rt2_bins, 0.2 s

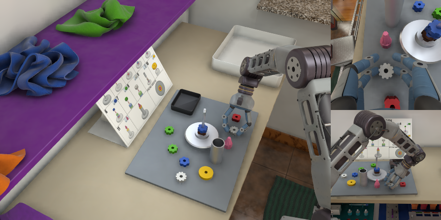R 569 -445 878, 14 59 -79, 97 -24 0, 28, tips 18 -22 147, 18 22 146, -18 24 147, -18 -24 147. Base. Camera 669 422 1821, 14 -69 -71, -98 -19 -1

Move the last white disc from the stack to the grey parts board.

0 128 128 129 128 128 128 172 128 123 128 128 134 128 128 134 129 128 122 129 128 128 128
